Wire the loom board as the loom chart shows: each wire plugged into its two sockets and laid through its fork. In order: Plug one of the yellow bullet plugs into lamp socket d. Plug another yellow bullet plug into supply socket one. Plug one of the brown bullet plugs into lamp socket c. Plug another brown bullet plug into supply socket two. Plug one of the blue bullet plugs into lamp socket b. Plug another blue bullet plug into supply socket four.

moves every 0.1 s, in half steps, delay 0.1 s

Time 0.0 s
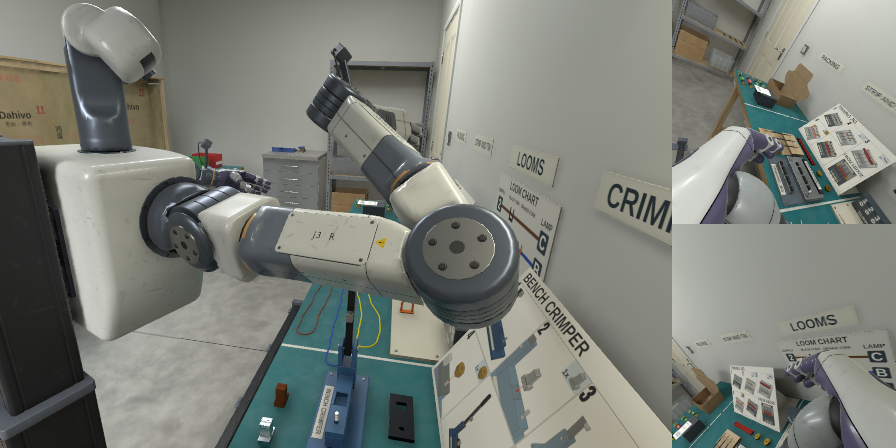C518 R523513441499542591599488506096t515488623i521606624m504606625r487607622l472604602e530535329 L439563537591535477476500403096t515512623i521394624m504394625r487393622l472396602e341605486

hold
R500496500 L500496500
R500486500e500486500 L500486500e500486500
R500472500e500474500 L500474500e500472500
R500462500e500462500 L500462500e500462500
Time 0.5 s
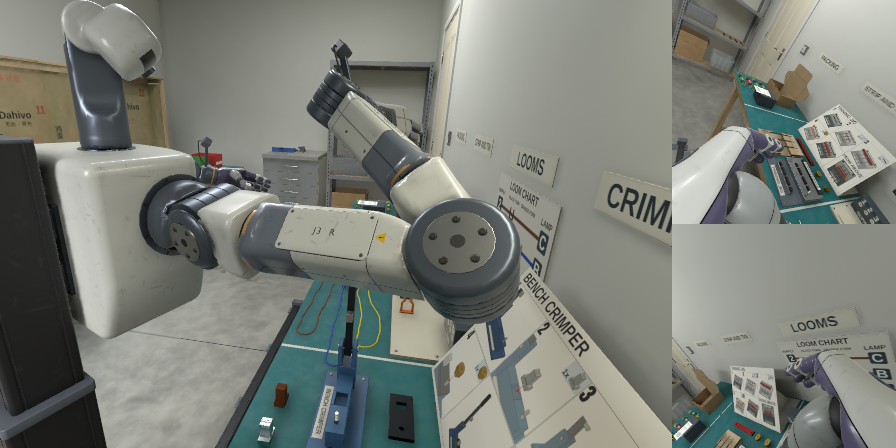C518 R523511441499542591599488506096t515488623i521606624m504606625r487607622l472604602e530534329 L439561537591535477476500403096t515512623i521394624m504394625r487393622l472396602e341604487

R500452500e498452499 L500452500e502456505
R500450500e498450499 L500450500e502454505
R500454500e498454499 L500454500e501456503
R500458500e498458499 L500458500e500458500
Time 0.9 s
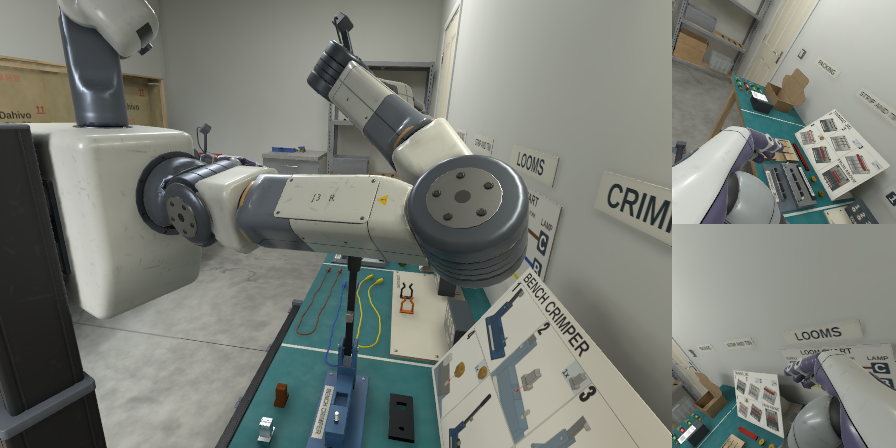C518 R523501441499542591599489506096t515488623i521606624m504606625r487607622l472604602e529524329 L439551537591535477476500403096t515512623i521394624m504394625r487393622l472396602e342595487

R500460500e500458500 L500458500e500458500
R500460500e500460500 L500460500e500460500
R500462500e500462500 L500462500e499462497
R500460500e500460500 L500460500e500460500
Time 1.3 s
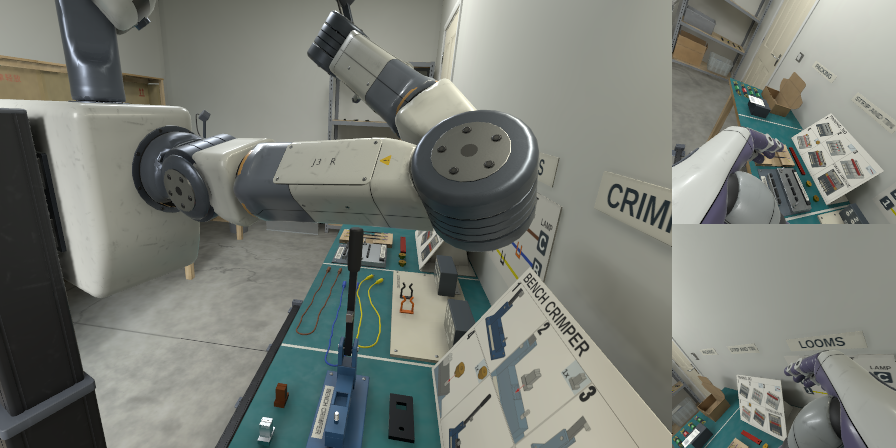C518 R523492441499542591599489506096t515488623i521606624m504606625r487607622l472604602e529515329 L439542537591535477476500403096t515512623i521394624m504394625r487393622l472396602e342586488

R500460500e500460500 L500460500e500460500
R500460500e500460500 L500458500e500460500
R500460500e500462500 L500462500e499460497
R500460500e500460500 L500460500e501458498
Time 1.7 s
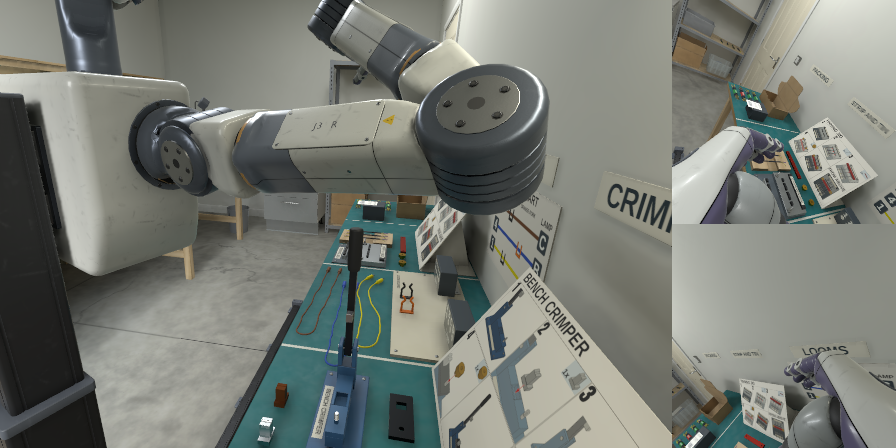C518 R523483441499542591599488506096t515488623i521606624m504606625r487607622l472604602e529506329 L439533537591535477476500403096t515512623i521394624m504394625r487393622l472396602e342577488

R500462500e502464501 L500462500e499460497
R500472500e503474503 L500472500e497464492
R500486500 L500486500
hold
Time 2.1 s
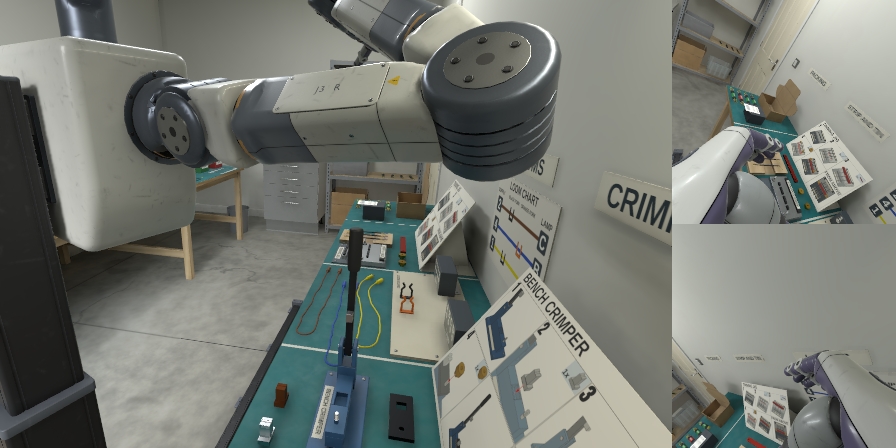C518 R523476441499542591599488506096t515488623i521606624m504606625r487607622l472604602e530498329 L439526537591535477476500403096t515512623i521394624m504394625r487393622l472396602e341568487

hold
hold
hold
hold
B501501498
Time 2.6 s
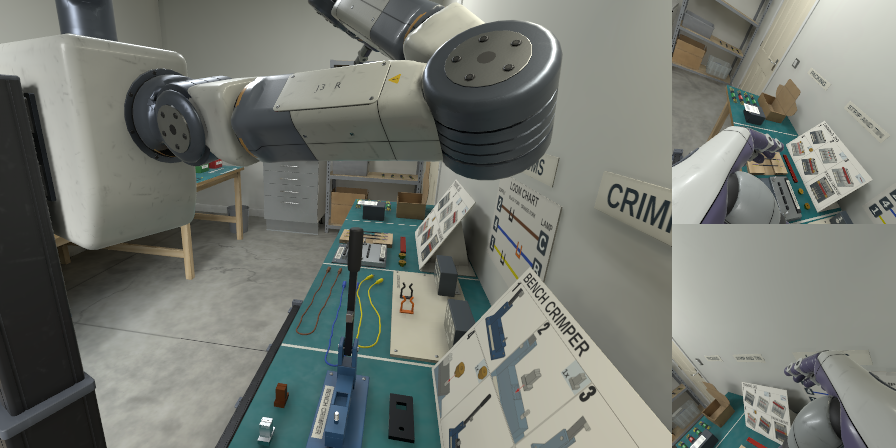C518 R523476441499542591599488506096t515488623i521606624m504606625r487607622l472604602e530498329 L439526537591535477476500403096t515512623i521394624m504394625r487393622l472396602e341568487

B505502492
B510504483
B516507474
B521509466
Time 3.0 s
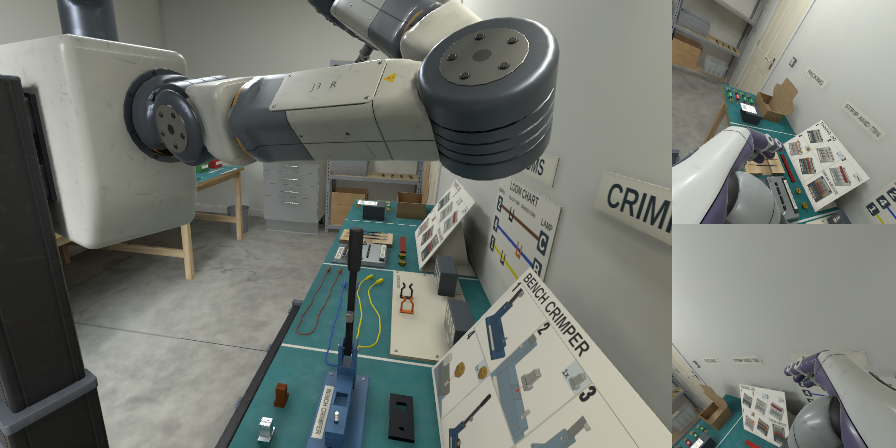C518 R525476440501541591599488504096t515488623i521606624m504606625r487607622l472604602e528498328 L443526537590535475473500404096t515512623i521394624m504394625r487393622l472396602e344568490

B525512458
B529515452
B534518444
B537522439
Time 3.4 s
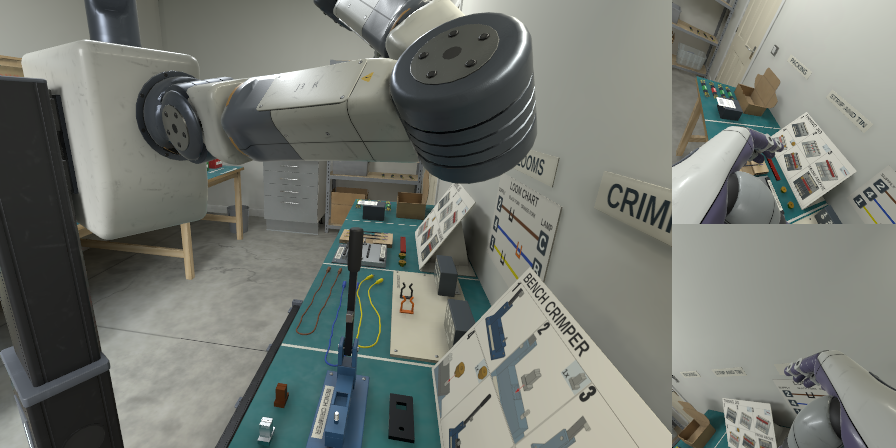C518 R532476436513541590599488491096t515488623i521606624m504606625r487607622l472604602e522498325 L463526543587535464461500408096t515512623i521394624m504394625r487393622l472396602e359568508

B540527433
B542531429
B543535426
B543539423
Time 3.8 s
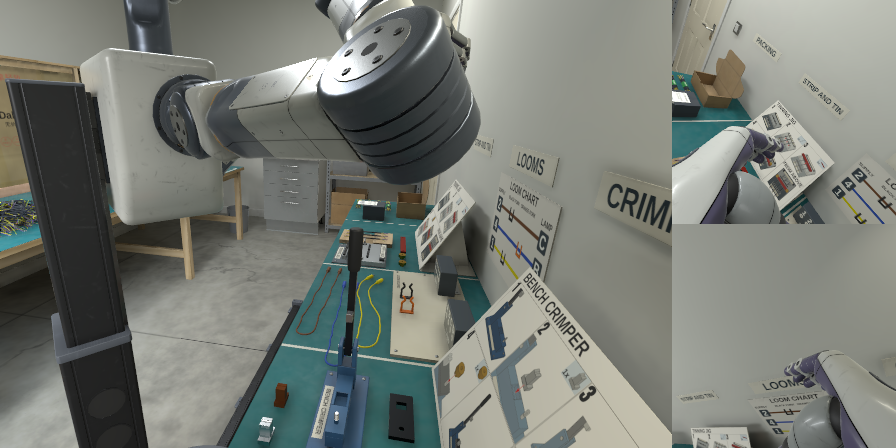C518 R540476429530541586595489472096t515488623i521606624m504606625r487607622l472604602e507498323 L494526548577535447444500417096t515512623i521394624m504394625r487393622l472396602e385568535

B542543420
B540546419
B537549419
B533551420
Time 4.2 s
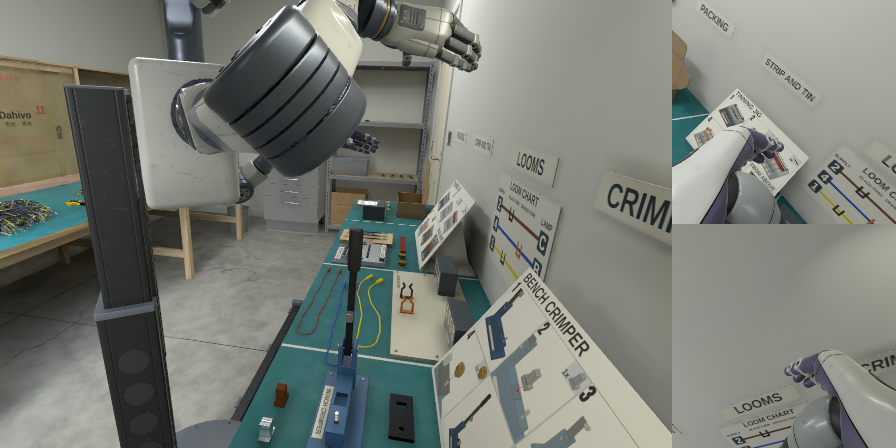C518 R543476423550541576586489450096t515488623i521606624m504606625r487607622l472604602e485498327 L527526549562535430425500434096t515512623i521394624m504394625r487393622l472396602e418568563

B530552421
B526551424
B521549427
B516547431
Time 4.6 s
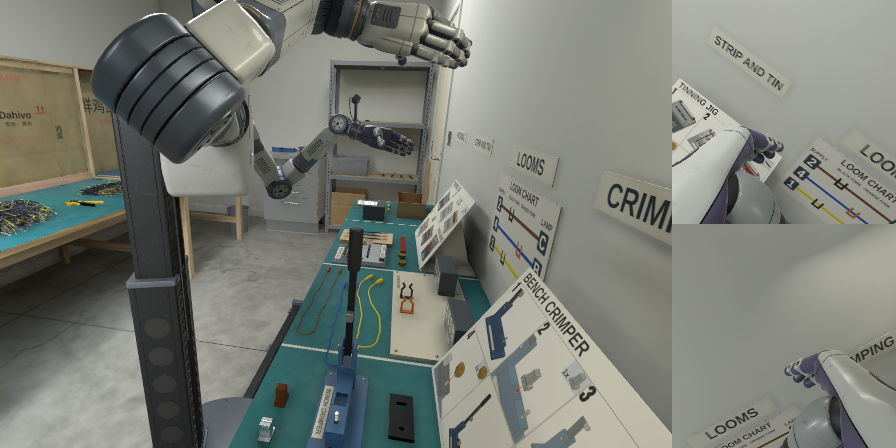C518 R537476418567541562571488430096t515488623i521606624m504606625r487607622l472604602e458498338 L552526545544535417411500454096t515512623i521394624m504394625r487393622l472396602e450568584

B512543437
B510539443
B507534449
B504529455
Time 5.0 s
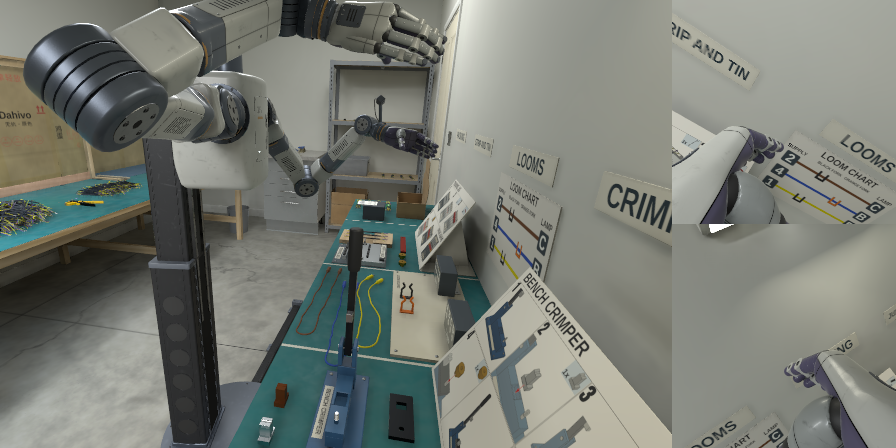C518 R527476415578541547556488418096t515488623i521606624m504606625r487607622l472604602e434498352 L566526536526535410404500472096t515512623i521394624m504394625r487393622l472396602e474568595

B502524463
B501519471
B501513479
B500508488
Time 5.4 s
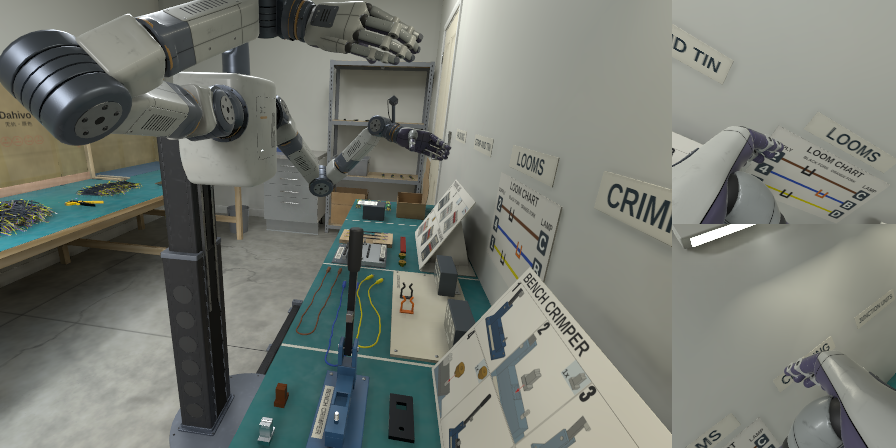C518 R519476414583542538546488412096t515488623i521606624m504606625r487607622l472604602e419498362 L572526530516535408401500483096t515512623i521394624m504394625r487393622l472396602e487568598

hold
hold
hold
hold
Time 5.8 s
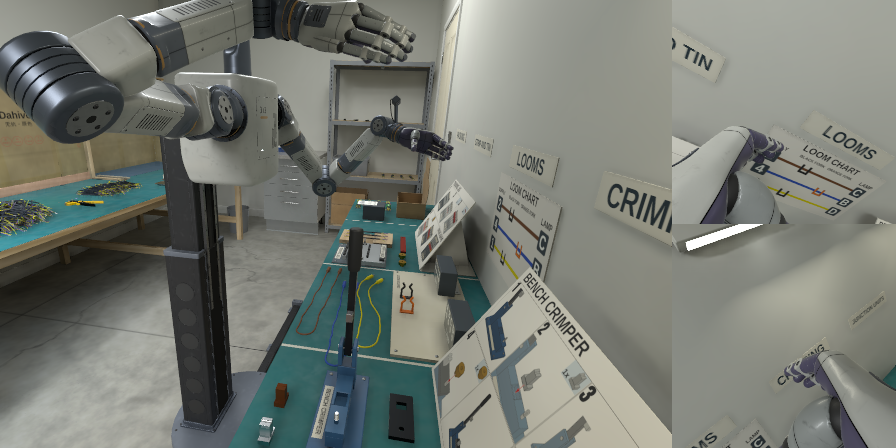C518 R518476414584542536544488411096t515488623i521606624m504606625r487607622l472604602e417498365 L573526528514535407401500485096t515512623i521394624m504394625r487393622l472396602e490568599

hold
hold
hold
Li499500500m500510500r500504501
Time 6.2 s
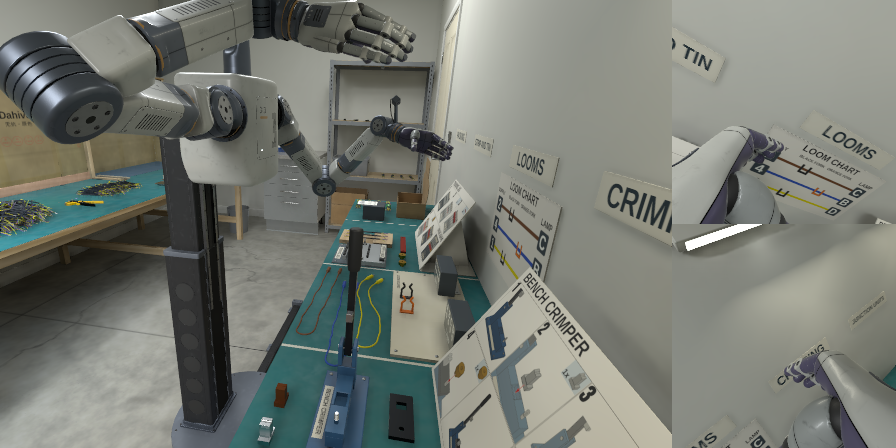C518 R518476414584542536544488411096t515488623i521606624m504606625r487607622l472604602e417498364 L573526528514535407401500485096t515512623i521394624m504394625r487393622l472396602e490568599

Li497500500m500534493r500524499l501512505
Li495500500m501554471r501557481l504543504
Li495500500m502547457r502558455l507562480
Lm502524463r503535451l505547456
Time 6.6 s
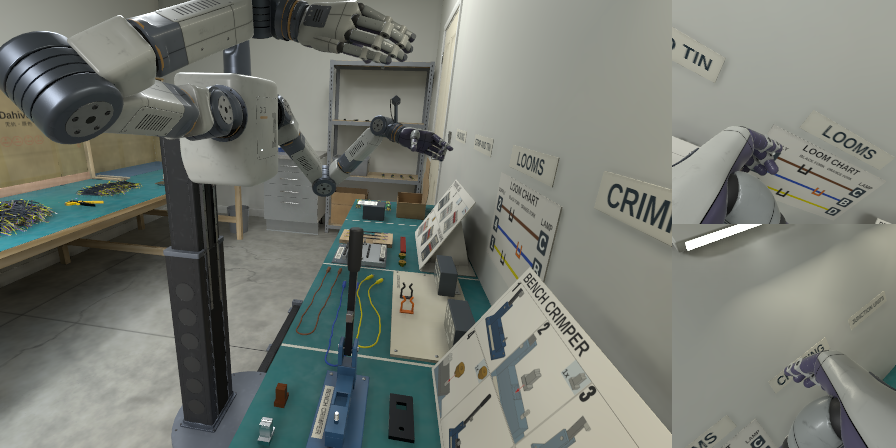C518 R517476413584542536544488411096t515488623i521606624m504606625r487607622l472604602e417498365 L573526528514535407401500485090t515512623i519394624m504420621r487412622l473405606e490568599

Lm501507482r501509470l502519458
Lm500502493l500501480
Lm500500495r500500495l501499493
Lr500500498l500499497
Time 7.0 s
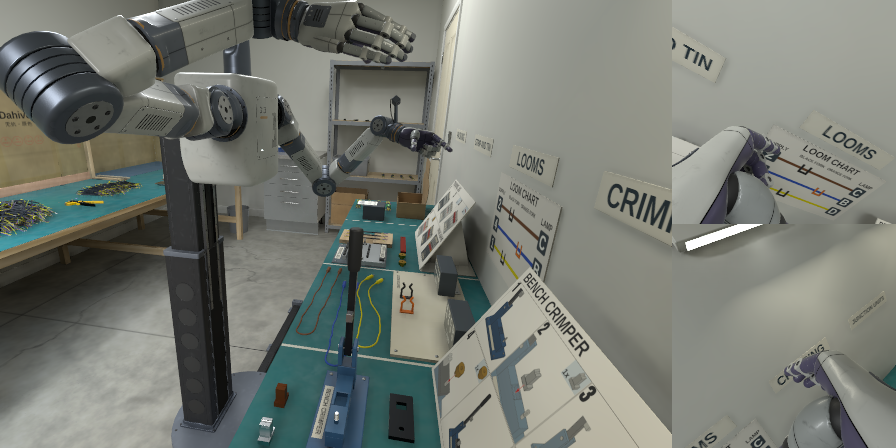C518 R517476414584542536544488411096t515488623i521606624m504606625r487607622l472604602e417498365 L573526528514535407401500485072t515512623i515395624m506457578r490460570l478462563e490568599

Lr500500498l501500498
Ri498500500m500487500r500495501 Lr500500498
Ri496500500m500461491r500472499l501485506
Ri495500500m501445468r501441477l505454502 Lr500499499
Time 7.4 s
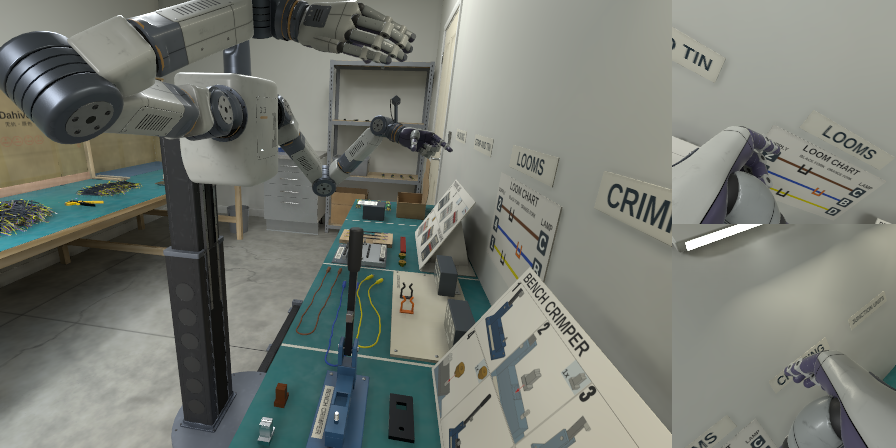C518 R517476413584542536544488411096t515488623i521606624m504603625r487605622l472604602e417498365 L573526528514535407401500485072t515512623i515395624m506456574r490460567l479461560e490568599

Rm502456454r502443452l507438477
Ri498500500m502480462r504470449l505456453
Rm501495481l502485461
Rl500500480
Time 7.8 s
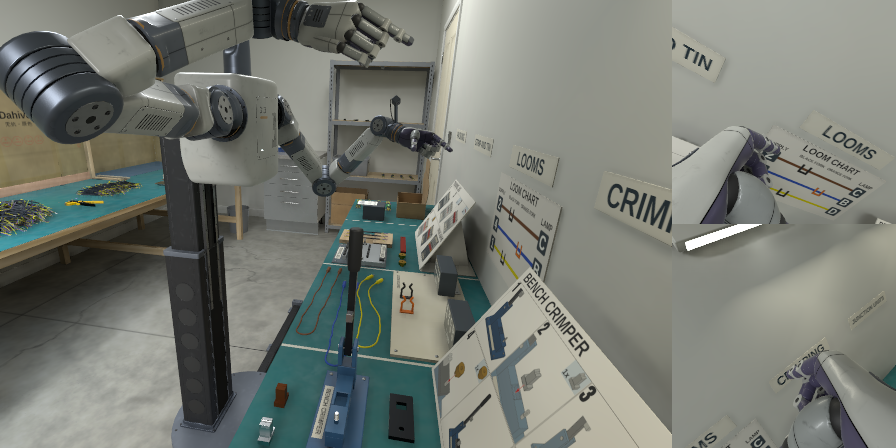C518 R517476413584542536544489411071t515488623i516604624m506544580r490540577l478539580e417498365 L573526528514535407401500485072t515512623i515395624m506456574r490460566l479461560e490568599

hold
Rr500500499l501500497
hold
hold
hold
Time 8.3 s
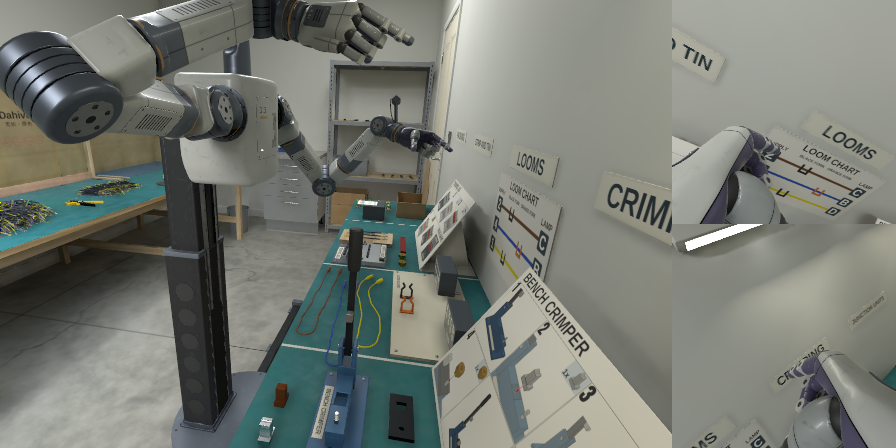C518 R517476413584542536544488411072t515488623i515606624m506543575r490540566l479539560e417498365 L573526528514535407401500485072t515512623i515395624m506456574r490460566l479461560e490568599

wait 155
R503504503504498500500
R508510507513494501500
R512516513523490503500
R514522519532488502500
R518526525542484502500
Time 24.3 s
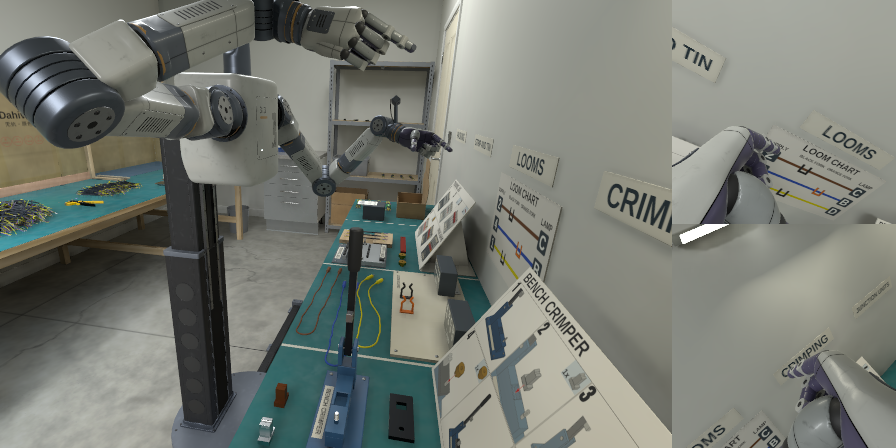C518 R519477415582538543548497412072t515488623i515606624m506543575r490540566l479539560e417500364 L573526528514535407401500485072t515512623i515395624m506456574r490460566l479461560e490568599

R522528530553480502500
R522528537564478502500
R522528541574476504500e516564502
R522522543586474506500e521570506
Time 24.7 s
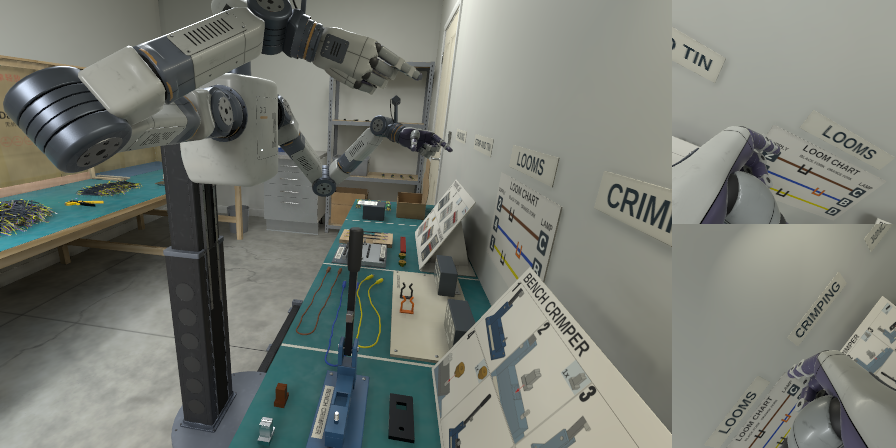C518 R523483423574518565559530425072t515488623i515606624m506543575r490540566l479539560e419508364 L573526528514535407401500485072t515512623i515395624m506456574r490460566l479461560e490568599

R521514545596472508500e522576509
R521510539603474511500e523580513
R522504530613474515500e525584519
R526498521621472516500e527586524
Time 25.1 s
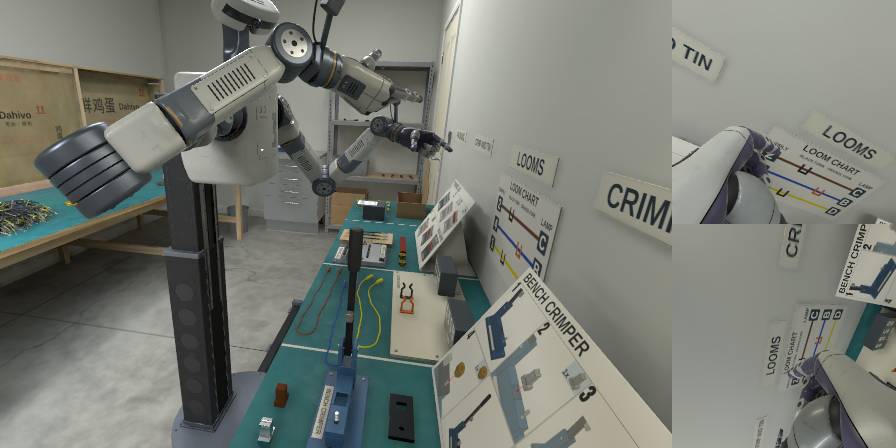C518 R526484432561478576566567466072t515488623i515606624m506543575r490540566l479539560e423524366 L573526528514535407401500485072t515512623i515395624m506456574r490460566l479461560e489568599

R529500507627472521500e527588530
R535506494634472526500e527590539
R543518483639474530500e529590546
R551536475642474533500e532588554
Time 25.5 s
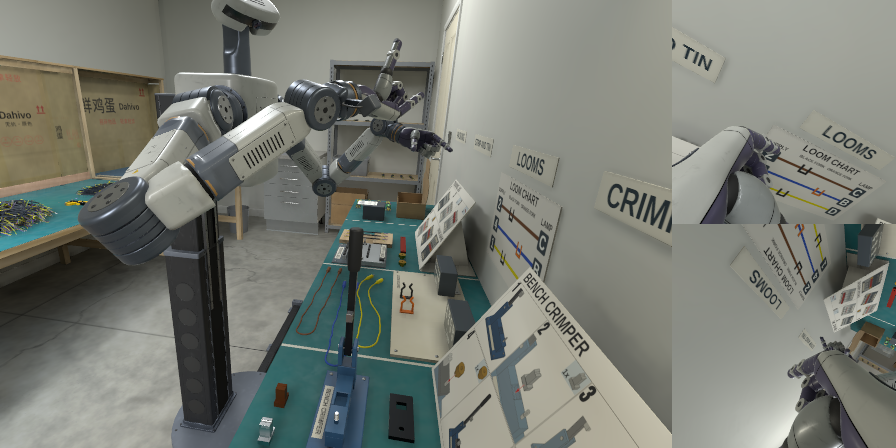C518 R533483433557425534551565557072t515488623i515606624m506543575r490540566l479539560e429542372 L573526528514535407401500485072t515512623i515395624m506456574r490460566l479461560e490568599

R558560474643474536500
R565584478640476537500
R566606490640478539500e533580574
R564628508636480542500e532572577
